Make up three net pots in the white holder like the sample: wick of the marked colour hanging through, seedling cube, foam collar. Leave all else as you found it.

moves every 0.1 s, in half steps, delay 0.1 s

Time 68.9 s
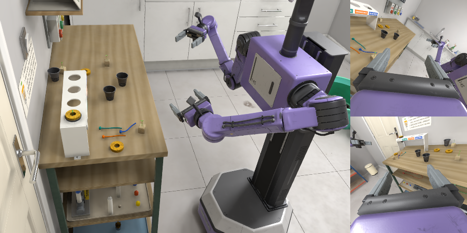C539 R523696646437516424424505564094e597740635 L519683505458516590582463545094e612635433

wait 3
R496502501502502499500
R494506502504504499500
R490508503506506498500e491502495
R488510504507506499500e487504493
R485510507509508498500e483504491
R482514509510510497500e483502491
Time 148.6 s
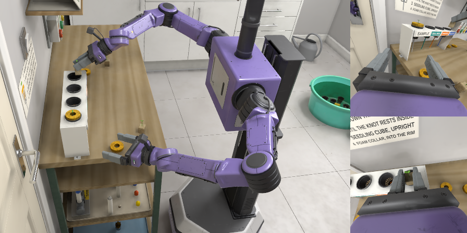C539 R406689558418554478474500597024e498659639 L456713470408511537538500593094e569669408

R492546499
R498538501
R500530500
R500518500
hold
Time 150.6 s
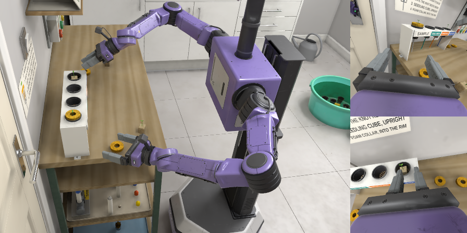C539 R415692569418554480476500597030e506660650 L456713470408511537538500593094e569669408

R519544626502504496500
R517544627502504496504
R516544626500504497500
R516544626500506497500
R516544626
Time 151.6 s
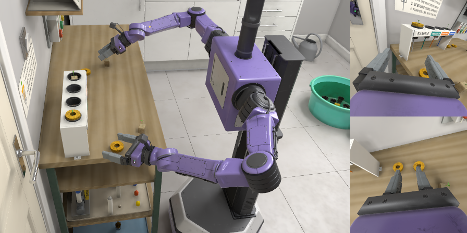C539 R421710622419557485482500598039e539672671 L456713470408511537538500593094e569669408

R515538616
R513534602502504499500
R510526579502504499500
R506518556
R504510530
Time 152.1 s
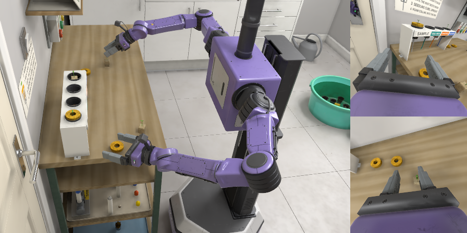C539 R424718646420558488485500599048e548675673 L456713470408511537538500593094e569669408

hold
hold
R500500500
hold
R500500500
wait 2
R496510498500500500497
R492522499500500500495
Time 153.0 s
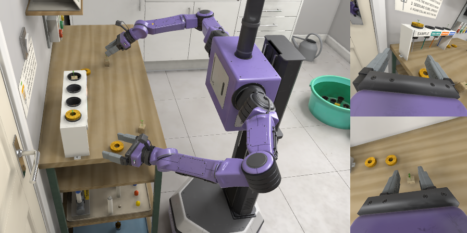C539 R424719650420559489486500599048e549676673 L456713470408511537538500593094e569669408

R488540497499502498500
R485552497499502498491
R490550497
R496542498
R500524500
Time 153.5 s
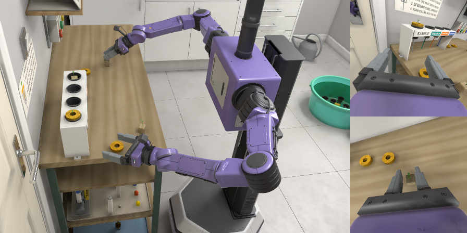C539 R421727649420559489487500599034e545675672 L456713470408511537538500593094e569669408

hold
R500502500
R500500500500500500493
hold
hold
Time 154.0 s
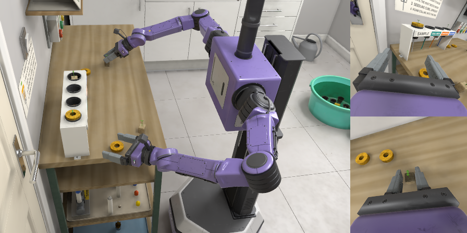C539 R421730649420559489487500599032e544675672 L456713470408511537538500593094e569669408

hold
hold
hold
hold
R500500500500500500497
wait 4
R500486500
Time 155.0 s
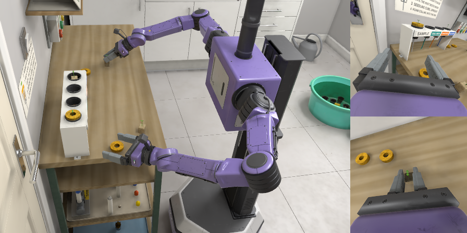C539 R421730649420559489487500599025e544675672 L456713470408511537538500593094e569669408

R501472494
R500454472
R502448442
R505448409
R504452387501498502500
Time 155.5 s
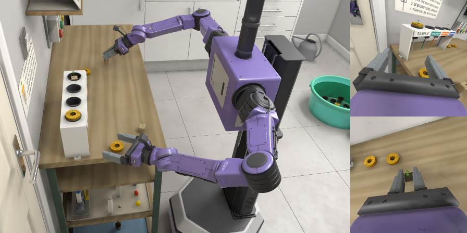C539 R422724645420559489487501599025e545675672 L456713470408511537538500593094e569669408

R506456373
R506458370500496500500
R508458369
R506458367
R506460367500498500500e431480478
